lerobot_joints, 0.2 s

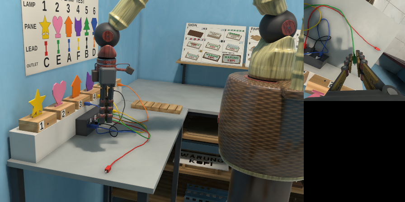R joints -27 30 35 78 0 36 -5, 586 283 137, 1 0 -100, -54 84 0, 12. Torso joints 342. Base. Camera 206 1171 471, 23 -94 -27, -97 -25 6
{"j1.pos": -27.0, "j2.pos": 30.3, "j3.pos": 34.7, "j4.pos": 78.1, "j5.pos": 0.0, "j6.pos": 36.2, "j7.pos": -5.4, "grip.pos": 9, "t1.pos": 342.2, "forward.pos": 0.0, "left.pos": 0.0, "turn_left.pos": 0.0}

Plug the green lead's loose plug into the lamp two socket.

{"j1.pos": -24.4, "j2.pos": 33.5, "j3.pos": 32.8, "j4.pos": 74.2, "j5.pos": -0.5, "j6.pos": 38.8, "j7.pos": 1.9, "grip.pos": 0, "t1.pos": 342.2, "forward.pos": 0.0, "left.pos": 0.0, "turn_left.pos": 0.0}
